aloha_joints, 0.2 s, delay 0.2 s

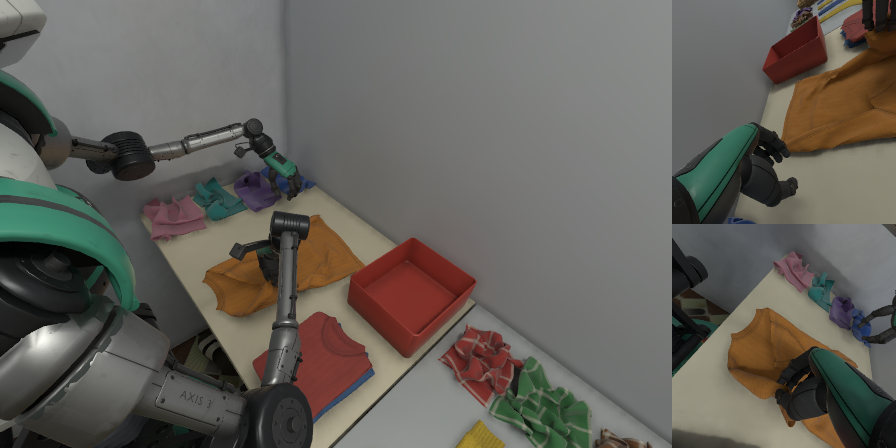R joints 32 31 -48 109 55 -83 -30, 374 -49 97, -2 -21 -98, 12 97 -21, 0, tips 16 43 122, 20 58 124, 4 58 124, -13 55 122, -28 57 109. L joints 47 27 -27 58 68 -73 -58, 596 231 107, 0 0 -100, -49 87 0, 30, tips 15 -25 124, 21 -69 125, 4 -70 126, -13 -70 122, -28 -72 109. Torso joints 329. Base. Camera 110 -499 707, 55 54 -63, 74 -67 8
[0.824, 0.477, -0.464, 1.019, 1.194, -1.282, -1.020, 0.31, 0.015, -0.025, 0.124, 0.021, -0.069, 0.125, 0.004, -0.070, 0.126, -0.013, -0.070, 0.122, -0.028, -0.072, 0.109, 0.551, 0.545, -0.831, 1.910, 0.965, -1.440, -0.528, 0.00, 0.016, 0.043, 0.122, 0.020, 0.058, 0.124, 0.004, 0.058, 0.124, -0.013, 0.055, 0.122, -0.028, 0.057, 0.109, 0.329, 0.000, 0.000, 0.000]

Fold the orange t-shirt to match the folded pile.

[0.823, 0.477, -0.463, 1.019, 1.195, -1.282, -1.020, 0.31, 0.015, -0.024, 0.124, 0.021, -0.069, 0.125, 0.004, -0.070, 0.126, -0.013, -0.070, 0.122, -0.028, -0.072, 0.109, 0.646, 0.386, -0.940, 1.796, 0.859, -1.526, -0.442, 0.00, 0.017, 0.054, 0.117, 0.020, 0.051, 0.122, 0.004, 0.056, 0.124, -0.013, 0.055, 0.122, -0.028, 0.057, 0.109, 0.329, 0.000, 0.000, 0.000]
